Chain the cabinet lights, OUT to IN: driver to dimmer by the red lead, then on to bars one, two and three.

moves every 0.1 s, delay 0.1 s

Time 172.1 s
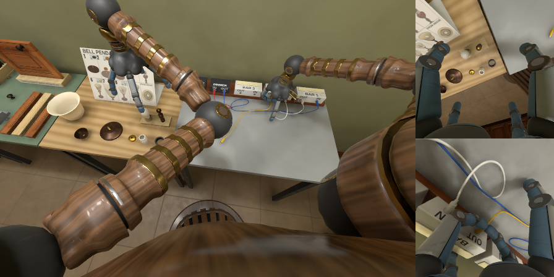C562 R595689413502599516401500514001t500496662i617500677m499516663r375500673e645572324 L432628377500600500598500518195t500610679i610500679m500390679r390500679e504599315

Rt500498500m500502500r501500500
Rt500497500m500503500r501500501
Rt500497500m500504500r502500501
Rt500489500i512500494m500506500r496500497
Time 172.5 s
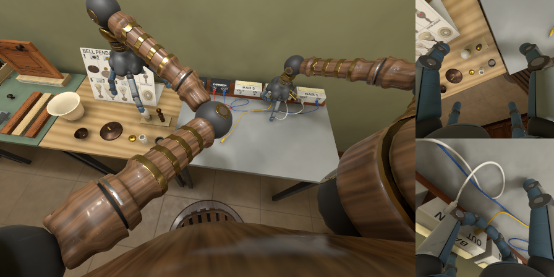C562 R595690413502599516401500514005t500494662i617500677m499518663r373501672e645572324 L432628377500600500598500518195t500610679i610500679m500390679r390500679e504599316

Rt500488500i517500490m500504500r492499495
Rt500490501i517500490m500501501r488499492
Ri516500489m500498501r486500490
R498498499i513500490m500497500r488500491
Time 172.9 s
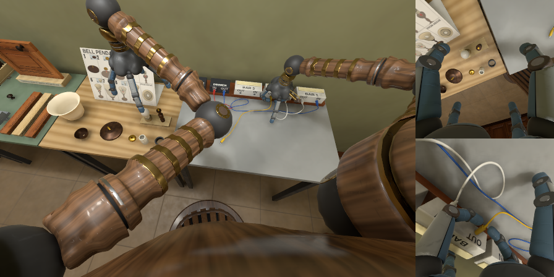C562 R595690413502599516401500514021t500482662i632500668m499522663r365500666e645572324 L432628377500600500598500518195t500610679i610500679m500390679r390500679e504599316

R495498500i511500492
R495498500r496500496
R496496499i504500497
R498491498r499500499
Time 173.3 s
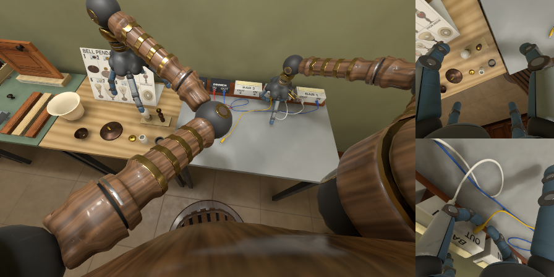C562 R594689413502599515401500514019t500481663i645500658m499520663r356500659e644572324 L432628377500600500598500518195t500610679i610500679m500390679r390500679e504599316

R499484496r495500496
R499478494r495500496
R498474492e504484496
R496475490500498500500e503485497
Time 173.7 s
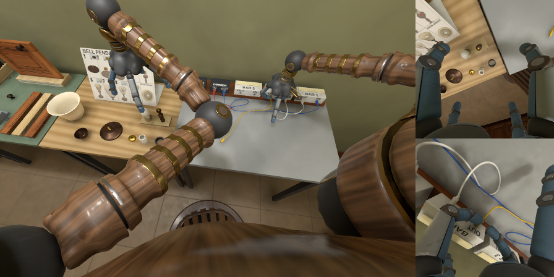C562 R593682411502599516401500514019t500481663i646500657m499520663r354500657e646569323 L432628377500600500598500518195t500610679i610500679m500390679r390500679e504599316

R493481487500494500500e503488497
R485487479499486500500
R473487470498475500500
R462487463498465500500e501488498
